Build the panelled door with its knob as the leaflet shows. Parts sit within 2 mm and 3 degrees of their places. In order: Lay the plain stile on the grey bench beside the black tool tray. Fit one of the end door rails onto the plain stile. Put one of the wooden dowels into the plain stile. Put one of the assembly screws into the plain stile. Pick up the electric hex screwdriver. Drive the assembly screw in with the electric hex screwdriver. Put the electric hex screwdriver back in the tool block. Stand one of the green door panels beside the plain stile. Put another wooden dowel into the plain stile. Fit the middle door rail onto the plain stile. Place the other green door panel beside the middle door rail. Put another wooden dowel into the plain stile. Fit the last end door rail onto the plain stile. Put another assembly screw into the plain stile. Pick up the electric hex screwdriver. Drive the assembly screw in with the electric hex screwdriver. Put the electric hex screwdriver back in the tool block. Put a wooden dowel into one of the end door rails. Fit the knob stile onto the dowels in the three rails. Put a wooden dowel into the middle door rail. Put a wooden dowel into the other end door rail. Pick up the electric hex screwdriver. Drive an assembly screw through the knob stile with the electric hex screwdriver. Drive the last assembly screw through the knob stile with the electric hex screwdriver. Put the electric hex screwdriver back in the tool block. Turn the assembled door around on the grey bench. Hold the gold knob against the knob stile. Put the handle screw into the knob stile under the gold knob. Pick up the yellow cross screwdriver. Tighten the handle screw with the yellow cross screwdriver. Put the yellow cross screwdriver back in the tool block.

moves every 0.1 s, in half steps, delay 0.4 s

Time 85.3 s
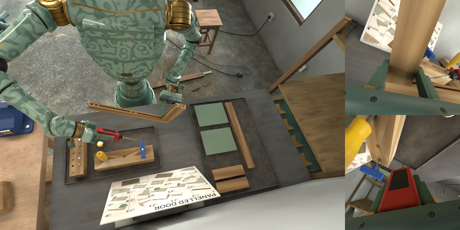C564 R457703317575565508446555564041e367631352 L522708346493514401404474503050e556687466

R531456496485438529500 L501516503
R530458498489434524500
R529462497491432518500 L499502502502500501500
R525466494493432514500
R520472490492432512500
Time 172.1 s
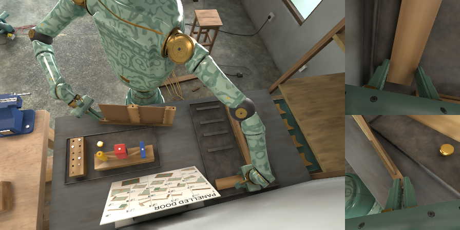C564 R434727348566570472462499408006e366670426 L619735274505600501481500598049e586641328

R499508502 L498480506
R501500503 L496462511
R501498503 L493446519
R501498503502500501516 L494442523
R499498502500500500500 L494454521
L495472513
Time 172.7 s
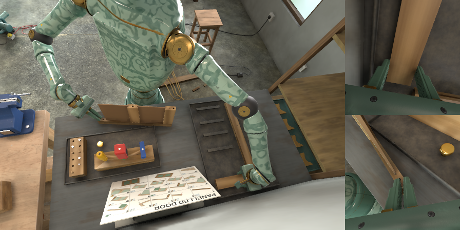C564 R434727348566570473462500408006e366670426 L618732275505600501481500598049e587639329

L496488505
L497496501500500500500
hold
hold
hold
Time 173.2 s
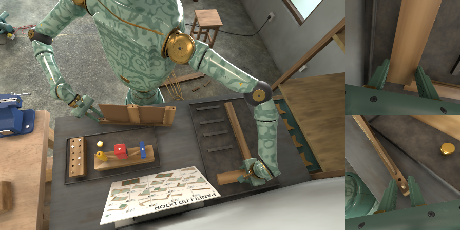C564 R434727348565571473462500408022e366670425 L617721279505600501481500598049e595627337

hold
R495480502 L481494512499498508500
R490460505 L458484523500498519500e518480528
R482446508 L430470534497498531500e526474541
R474442512 L409458540496500541500
R455436520499498502500 L395448543496502545500
